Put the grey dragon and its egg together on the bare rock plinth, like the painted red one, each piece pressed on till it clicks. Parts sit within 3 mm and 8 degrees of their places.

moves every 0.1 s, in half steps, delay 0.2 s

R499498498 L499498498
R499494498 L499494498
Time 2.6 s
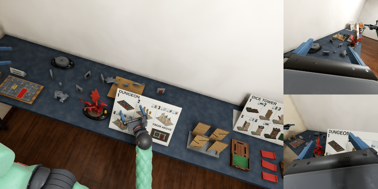C554 R523777423465507593593496536110e545852275 L327785513596507526526504403110e245847395

R499482498e505482504 L499482498e505486504
R501468497e502468503 L498468497e505470504
R499456496e503456505 L498456497e503458505
R498446497e510452508 L499448496e503454508
R499448498e510452508 L501448497e503456508
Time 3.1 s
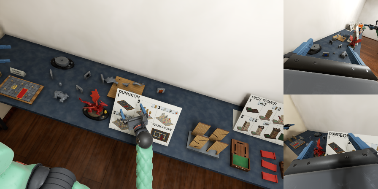C554 R523771423465507593593496536110e545847275 L327779513596507526526504403110e245841395

R499454498e506454506 L499454498e504458507
R499458498e502456503 L499458498e505460504
R499454498e503454505 L499454498e506458506
R499452498e505454504 L499452498e504456507
R499456496e504456502 L499456498e503458505
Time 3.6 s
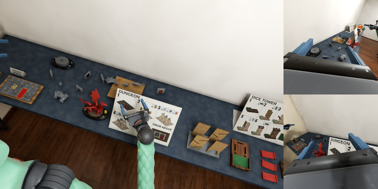C554 R523758424465507593593496536110e546835275 L327766513596507526526504403110e245829396

R499460496e502458503 L499458498e505462504
R499458498e503456505 L498456497e505460504
R499456498e503456505 L498458497e505460504
R499464498e499460503 L499466498e506464501
R498476497e497470499 L499476498e506472501
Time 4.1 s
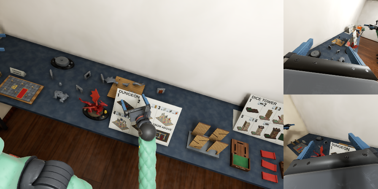C554 R523747423465507593593496536110e545823275 L327755513596507526526504403110e245818396

hold
hold
hold
hold
hold
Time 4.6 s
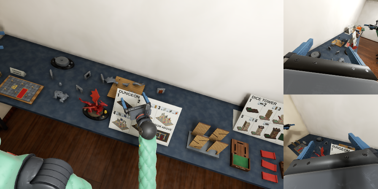C554 R523744423465507593593496536110e544820274 L327752513596507526526504403110e245814395

B500500498
B502498491
B505496479
B508494466
B510492454
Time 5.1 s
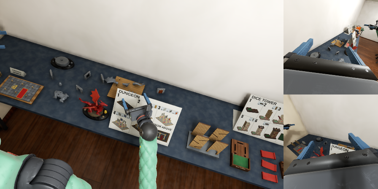C554 R527744419468507594594495533110e545820270 L334752515597507523523504403110e249814400

B512490443
B514488436
R501496494 L501494494 B516487429
B516486427
B516486425
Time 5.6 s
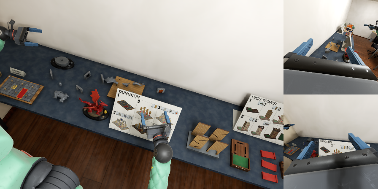C554 R558744391489507599599496511110e541820242 L390752527600507501501504400110e282814433

B516486426
B515487432
B514488437
B511491448
B509493459
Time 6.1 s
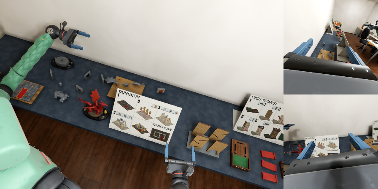C554 R583744353513507599599496487110e532820214 L453752525597507477477504403110e320814458

B506495472
B503497485
hold
hold
hold
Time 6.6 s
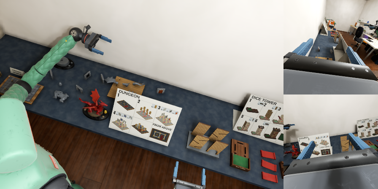C554 R591744333524507597597496476110e523820199 L481752518594507466466504406110e347814469

hold
L497500499500500500460 B500500500
L485510496502496503460
L468524492502490506460
L445540489502482511465
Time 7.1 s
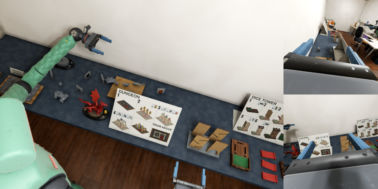C554 R591744333525507597597496476110e523820199 L481753518594507466466504406098e347814469

L426556487503478515500
L415564484504476517500
L415564484503478515500e392494447
L417564483501478516500e417512437
L421564483501478516500e441530429
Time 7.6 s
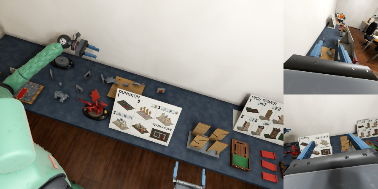C554 R591744333524507597597495476110e523820199 L461769515597521487486503401052e316813456

L418566482499478517500e434522426
L414566483498478516500
L411566482498478516500
L413566481498478516500
L413566481497476517500
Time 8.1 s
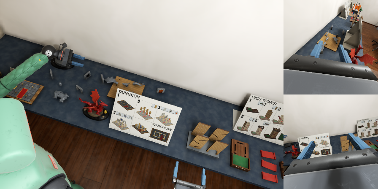C554 R591744333524507597597496476110e524820199 L438787510593536507507502400052e296817435

L413566481497476517500
L414568483497478517500e456508416
L416568482494478516500
L414570483494476516500
L414572483494476516500
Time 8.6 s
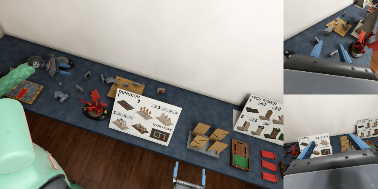C554 R591744333524507597597496476110e524820199 L417804506584548524526502403052e283818416

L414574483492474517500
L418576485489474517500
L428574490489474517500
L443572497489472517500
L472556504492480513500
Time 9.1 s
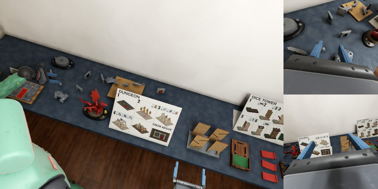C554 R591744333524507597597496476110e524820199 L394825502569562538548500412052e275819392

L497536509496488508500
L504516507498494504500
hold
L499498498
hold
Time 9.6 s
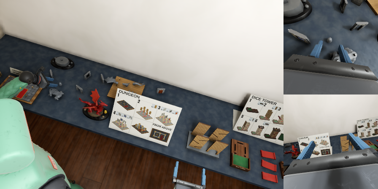C554 R591744333524507597597496476110e524820199 L389836503558570543560500420052e276823386

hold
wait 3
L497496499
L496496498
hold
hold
